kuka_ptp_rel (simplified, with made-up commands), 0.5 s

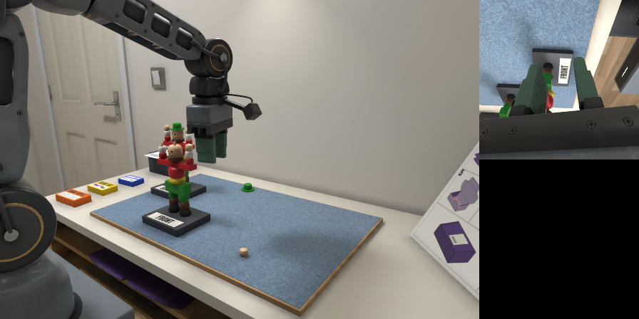R joints 8 1 112 1 66 -113, 424 -50 210, 1 1 -100, -97 -24 -1, 34. Torso joints 424. Base. Camera -64 -521 382, 75 61 -26, 63 -78 -2

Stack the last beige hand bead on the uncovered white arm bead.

PTP_REL {A1 10.35, A2 8.47, A3 6.32, A4 -0.20, A5 -14.74, A6 -11.43}
